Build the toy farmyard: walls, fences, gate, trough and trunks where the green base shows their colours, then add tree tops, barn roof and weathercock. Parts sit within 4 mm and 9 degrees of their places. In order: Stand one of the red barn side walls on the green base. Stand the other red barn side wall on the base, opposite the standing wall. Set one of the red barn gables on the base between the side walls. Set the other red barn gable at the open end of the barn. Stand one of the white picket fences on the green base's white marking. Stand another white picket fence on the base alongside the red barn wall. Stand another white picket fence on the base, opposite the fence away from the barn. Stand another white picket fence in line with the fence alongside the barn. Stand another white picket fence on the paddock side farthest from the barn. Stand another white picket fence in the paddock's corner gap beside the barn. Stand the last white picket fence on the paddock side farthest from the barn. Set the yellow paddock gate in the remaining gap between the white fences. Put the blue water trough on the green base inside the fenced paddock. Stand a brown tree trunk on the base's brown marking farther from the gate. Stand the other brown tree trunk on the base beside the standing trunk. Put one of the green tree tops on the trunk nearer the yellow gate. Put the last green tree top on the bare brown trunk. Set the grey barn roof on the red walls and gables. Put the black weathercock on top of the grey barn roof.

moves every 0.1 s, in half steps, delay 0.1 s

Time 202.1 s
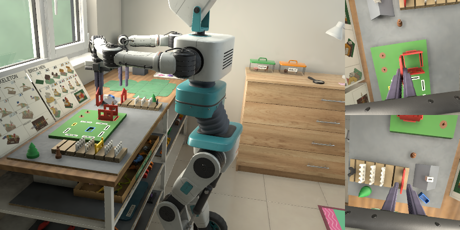C519 R432621723500600499402500518024e506551727 L410616656500600500599500486006e442553588

R499528498 L501536497
R499540498500502500500 L500552500
R500544500 L500558500
R500542500 L503554501
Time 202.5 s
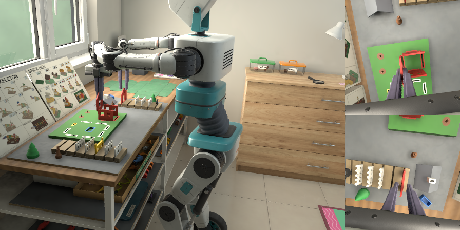C519 R431628723500600499402500519024e506554727 L410624656500600500599500486006e442557587

R500534500 L504544500
R500524500 L503530501e500510496
R502516499 L502520499e499502494
R500506500 L500514500
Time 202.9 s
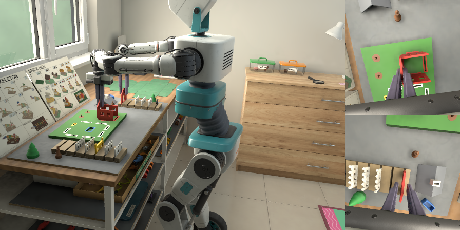C519 R432635723500600500402500519024e506558726 L411633656500600500599500486006e442562587

L499514498
L500510500500500500500
hold
hold
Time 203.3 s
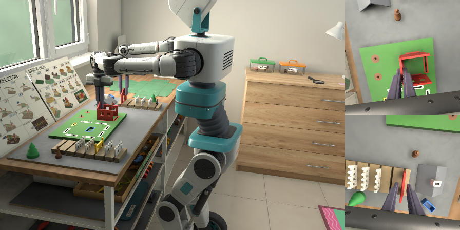C519 R432635723500600500402500519024e506559726 L411635656500600500599500486006e442563587

R500500500500500500476 L499504498500500500518
hold
hold
hold
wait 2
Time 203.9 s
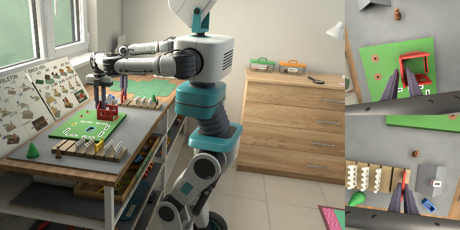C519 R432635723500600500402500519006e506559726 L411636655500600500599500486024e442563587

R500494500 L501492502
R500482500 L501478502
R500468500 L500466500
R500462500 L502460499
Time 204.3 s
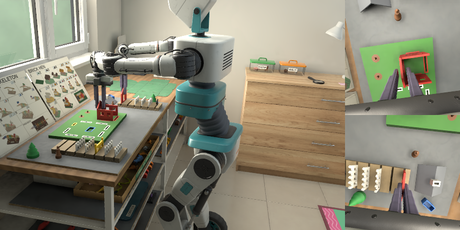C519 R432633723500600500402500519006e506558727 L411634656500600500599500486024e442562587

R501462493 L500458500
R500462479 L500458500
R500464459502498499500 L500460491
R501464436 L501464477
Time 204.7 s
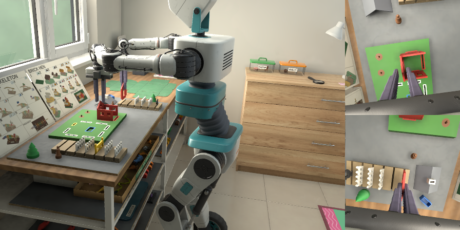C519 R432625721500600500402500519006e507554727 L411625656500600500599500486024e441558586

R501468415e489478488 L501474452
R499470402498498501500e484480484 L499484423500502500500
R501472397e479480478 L498494401
R501472394499498498500e475484471 L499506386e486502382
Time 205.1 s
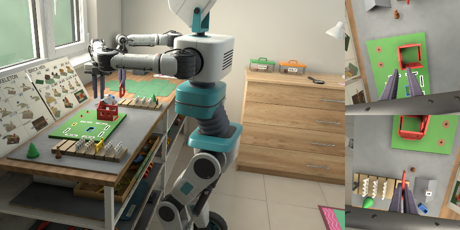C519 R432618704500600500402500517006e504550725 L411618645499600500599501486024e438556575

R501476394499498498500 L498512380499502498500
R500482395 L498516376
R501488397498498501500 L499522377499502498500
R501494397 L499524377
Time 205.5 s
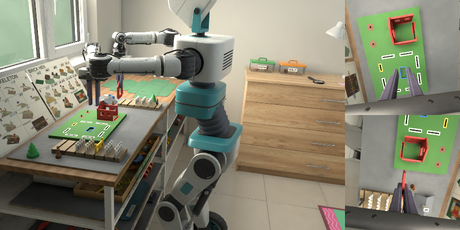C519 R432613681500600500401500516006e498547717 L411621620499600501599501485024e437557549

R501502402500498500500 L499524377499502498500
R500508409 L499524377e542500397
R501514427500498500500 L497524378497502499500
R501518452498498501500 L497524378
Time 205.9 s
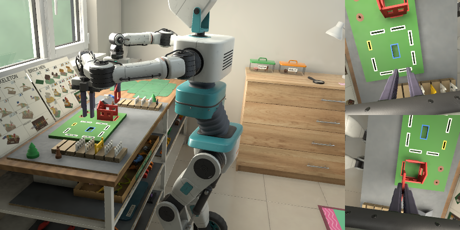C519 R433613659500600500401500515006e491546706 L411626593500600501599501483024e444559525

R499516473 L498524385500502500500
R500508491 L499522394500502500500
L501520415
L501516443
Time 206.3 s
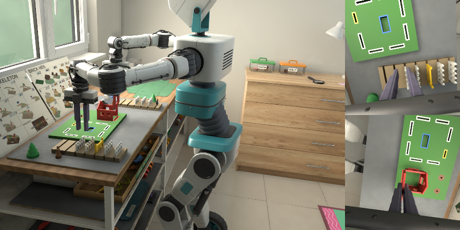C519 R433615652500600500401500514006e489548702 L411631567499600501598501482024e456559507

R500500500 L500512466
hold
hold
hold
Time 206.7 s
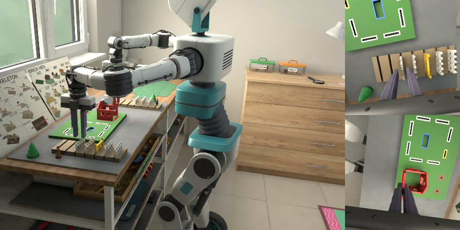C519 R433616652500600499401500514006e489548702 L411634559499600500598501482024e461559503

hold
R500518500 L499518503
R500536500 L500536504
R500552500 L501544502
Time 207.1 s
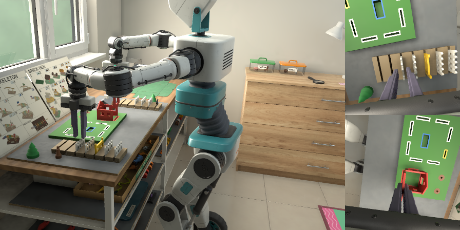C519 R433617652500600500401500514006e489548702 L411635559499600500598501482024e461559503

R500556500 L500540500
R498554501 L502530499
R496544500 L500518500
R496530500
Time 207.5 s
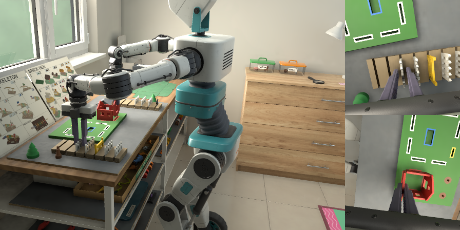C519 R433629652500600500401500514006e489554702 L411643559500600500598500482024e460561504

R498520501 L500502500
R500516500
R500514500
R500508500
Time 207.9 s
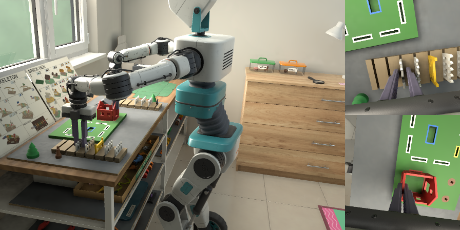C519 R432634652500600499401500514006e489557701 L411644560499600500598501482024e460562504

hold
hold
R500500500
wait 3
R500500500500500500518 L500500500500500500476
hold
hold
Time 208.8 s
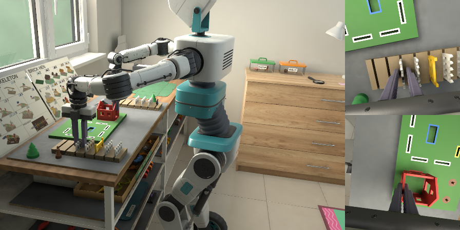C519 R432635652500600499401500514006e489558701 L411644559499600500598501482024e460562504

hold
hold
hold
R500496500 L500494500
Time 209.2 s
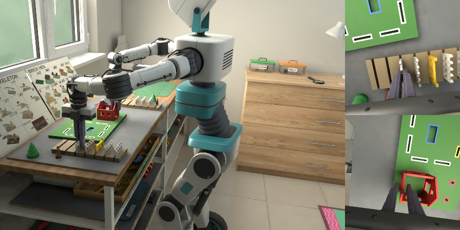C519 R432635652500600499401500514024e489558701 L411644559499600500598501482005e460562504

R500486500 L500480500
R500472500 L500468500
R500462500 L500464500
R500460500 L497466504
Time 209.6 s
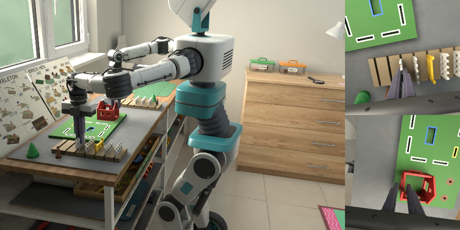C519 R432630652500600499401500514024e489556702 L411639559499600500598501482005e460561504

R500460500 L491474516
R501460506 L479484537
R506464519 L464490559499498498500
R513470541 L451492577
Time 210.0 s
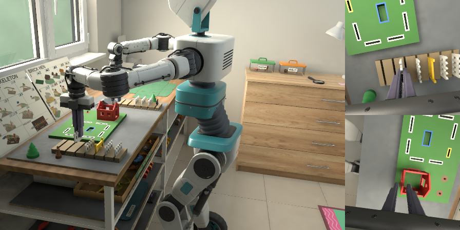C519 R433622653500600500401500514024e489551702 L408634565500600500598500482005e458560506

R521480568 L443498591498498501500
R529494591500502500500 L437502598499496503500e445504596
R534506607 L437506601
R535516613501502497500 L439508597501498502500
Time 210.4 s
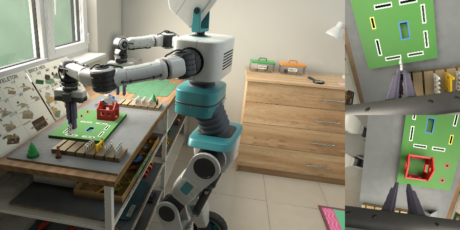C519 R437618669499600499401499515024e496549714 L395634585501600500599499484005e445562525

R537526617501504497500 L443514588501498502500
R537532617 L452518574
R537534617500502500500 L467518552
R536534612500502500500 L480514529
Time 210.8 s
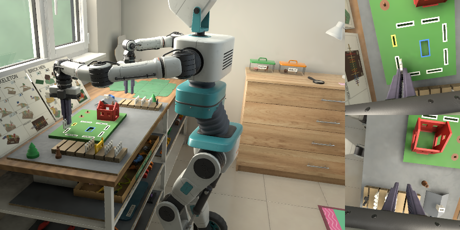C519 R445624695500600499401500517024e509552730 L384637603501600500599499485005e438564549

R533534603502504499500 L490508510501498502500
R526534586 L496504502
R518528561
R511522537
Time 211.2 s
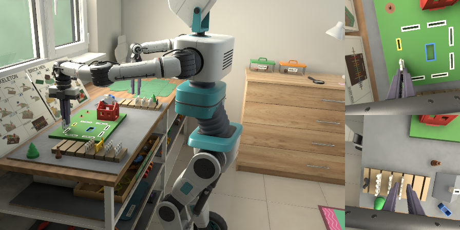C519 R451632716500600500402500519024e522555738 L382639605500600500599500486005e437565555

R504510516
hold
hold
hold
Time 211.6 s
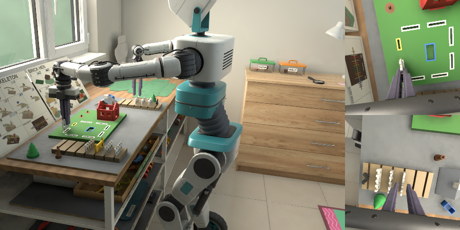C519 R452634719500600500402500518024e524556740 L382639605500600500599500486005e437565554

hold
hold
R500518500 L500508500
R498534501 L501516502
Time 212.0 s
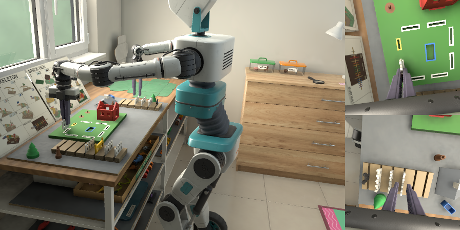C519 R452634719500600500402500519024e524556739 L382639605500600500599500486005e437565554

R498542501 L501520502
R500540500e496510497 L500518500
R502530499 L500516500
R498516501 L500516500
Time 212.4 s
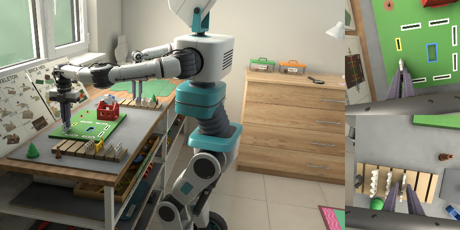C519 R452643719500600500402500518024e523559739 L382643605500600500599500486005e438567555

R498508501
hold
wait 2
R500500500500500500476 L500502500499500498519
hold
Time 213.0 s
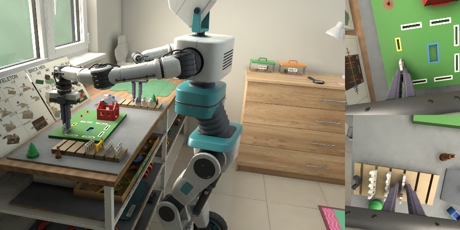C519 R452644719500600500402500519024e523560738 L382644605500600500599500486005e438568555

L500502500500500500500
hold
hold
hold
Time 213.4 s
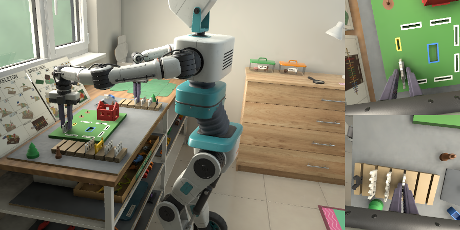C519 R452644719500600500402500519005e523560739 L382645605500600500599500486024e438568556

R500496500 L500494500
R500484500 L500478500
R500472500 L499462498
R500464500 L500454500
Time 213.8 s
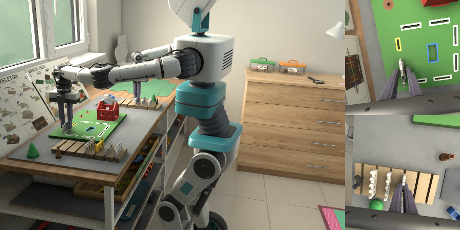C519 R452643719500600500402500518005e523559739 L382643605500600500599500486024e438567555

R499464498500502500500 L504454500500502500500
R495466491500508500500 L513458495500504500500e497474479
R491470480499518498500 L527468487500508500500
R485472465500532500500 L546478479500514500500
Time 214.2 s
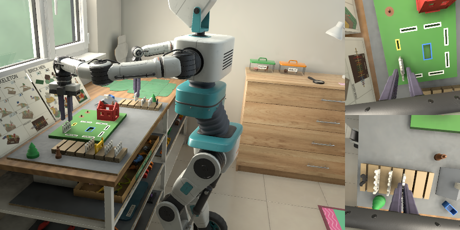C519 R452635719500600500402500521005e523556739 L383633605500600500599500485024e437562552

R480474456500544500500 L563486474500520500500
R476474447500550500500 L577492469500524500500
R474476444500556500500 L580496467499526498500
R472476440500558500500 L576500468499524498500
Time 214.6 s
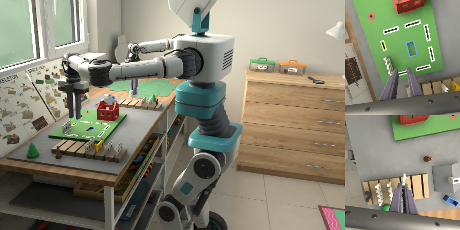C519 R448629709500600500413500549005e518554736 L396629599499600500596501471024e440561538

R472478440500558500500 L565500473501520497500
R473478442500558500500 L547500481501514497500
R473478442500558500500 L528502489499510498500
R471478443501558502500 L514502497
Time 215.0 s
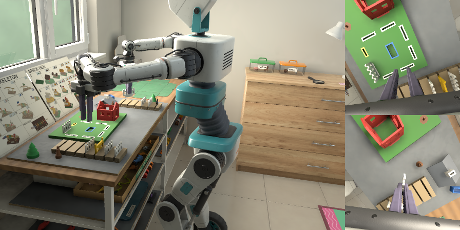C519 R442624696500600500442500582005e509553729 L410629594499600500590501457024e444562526

R471478443501558502500e464480463
R472478440500558500500 Le500496500
R472478440500558500500
R473480442500558500500
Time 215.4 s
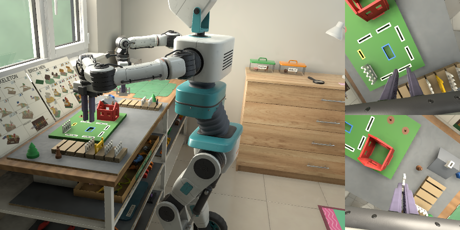C519 R436619683500600500483500598005e501549721 L412629593499600500589500455024e444561526

R474482444500556500500 L500502500
R476480447501552502500
R479482454501544502500
R484484467498532501500
